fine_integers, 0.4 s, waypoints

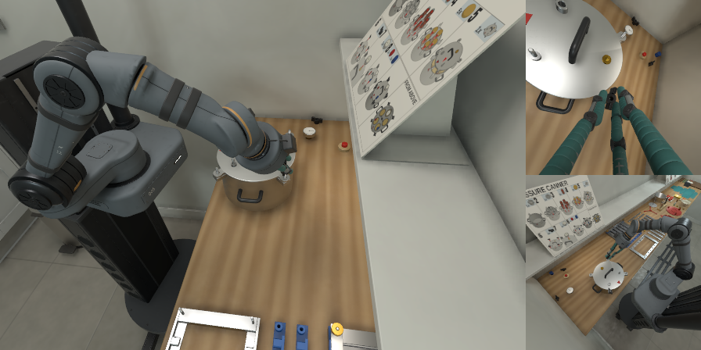R 475 136 190, 13 60 -78, 16 77 62, 25. Base. Camera 626 -389 712, -26 65 -72, 94 34 -4
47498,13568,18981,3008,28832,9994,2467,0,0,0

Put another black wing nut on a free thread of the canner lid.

47496,13541,18409,3013,28830,10000,1979,7,-27,-1
